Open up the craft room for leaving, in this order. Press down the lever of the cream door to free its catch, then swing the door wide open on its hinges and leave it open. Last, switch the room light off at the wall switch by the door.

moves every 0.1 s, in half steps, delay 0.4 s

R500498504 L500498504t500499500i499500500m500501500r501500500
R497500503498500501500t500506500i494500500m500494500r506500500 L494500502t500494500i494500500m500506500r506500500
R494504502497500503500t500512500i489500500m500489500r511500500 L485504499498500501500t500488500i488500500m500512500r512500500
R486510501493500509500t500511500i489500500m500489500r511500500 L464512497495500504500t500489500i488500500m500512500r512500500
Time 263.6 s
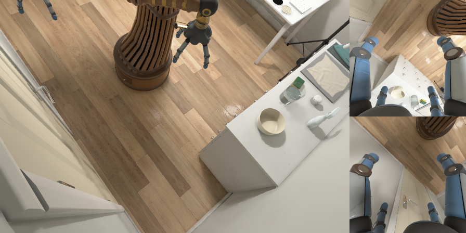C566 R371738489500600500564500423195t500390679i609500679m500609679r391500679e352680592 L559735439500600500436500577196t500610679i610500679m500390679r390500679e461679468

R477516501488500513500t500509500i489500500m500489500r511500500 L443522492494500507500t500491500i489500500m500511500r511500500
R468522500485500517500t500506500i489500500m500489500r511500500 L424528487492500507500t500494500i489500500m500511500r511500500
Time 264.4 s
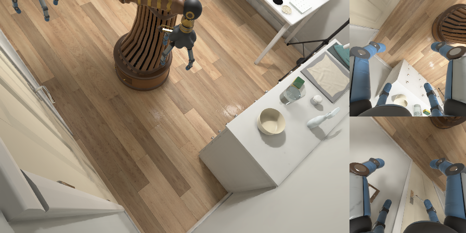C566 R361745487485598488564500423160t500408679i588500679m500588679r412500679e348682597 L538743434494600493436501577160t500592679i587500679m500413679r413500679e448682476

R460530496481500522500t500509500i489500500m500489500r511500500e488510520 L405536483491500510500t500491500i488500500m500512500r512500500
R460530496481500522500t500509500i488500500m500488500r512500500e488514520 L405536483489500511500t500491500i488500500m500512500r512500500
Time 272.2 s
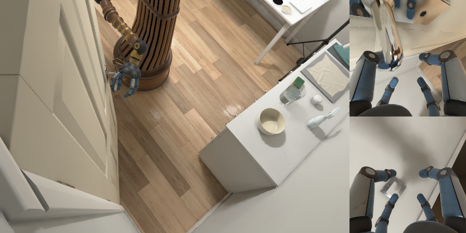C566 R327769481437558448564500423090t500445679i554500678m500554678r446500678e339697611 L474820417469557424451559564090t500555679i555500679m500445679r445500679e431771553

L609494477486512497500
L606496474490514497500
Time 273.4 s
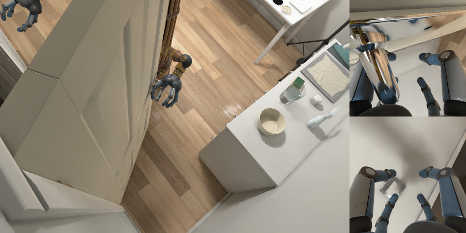C566 R327769480437558448564500423090t500445679i554500678m500554678r446500678e339697611 L530818404454545423471574561090t500555679i555500679m500445679r445500679e491808532

L538498483500506500500
L540496482500506500500
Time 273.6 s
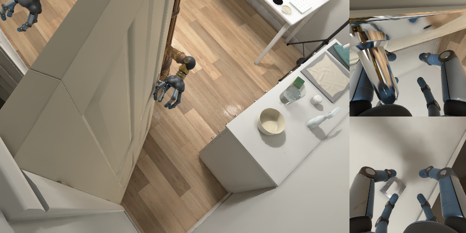C566 R327769481437558448564500423090t500445679i554500678m500554678r446500678e339697611 L534818403452545425473574562090t500555679i555500679m500445679r445500679e498809531

L542494481499508498500
L551496476499508496500
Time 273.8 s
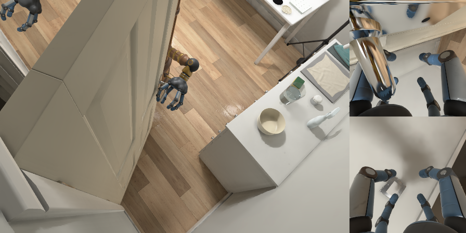C566 R327769481437558448564500423090t500445679i554500678m500554678r446500678e339697611 L538818401450545426475574562090t500555679i555500679m500445679r445500679e502809527

L561496470497510497500i496499499
L564496466497512497500
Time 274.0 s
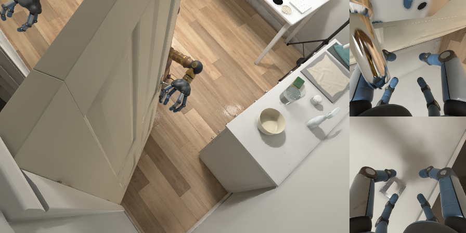C566 R327769480437558448564500423090t500445679i554500678m500554678r446500678e339697611 L542818398448545427476574563090t500555679i556500679m500445679r445500679e503807520

L568496461498512494500i495499499
R500498504 L573494455496514491500
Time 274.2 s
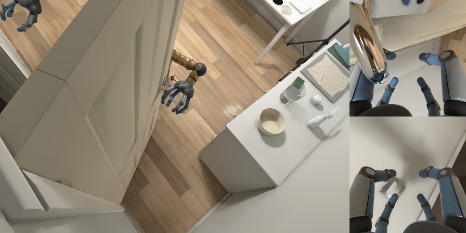C566 R327769481437558448564500423090t500445679i554500678m500554678r446500678e339697612 L547818396446545429479575563090t500555679i558501679m500445679r445500679e506804514

L575490449493514488500i496499500e574442426
L577488444491514482500
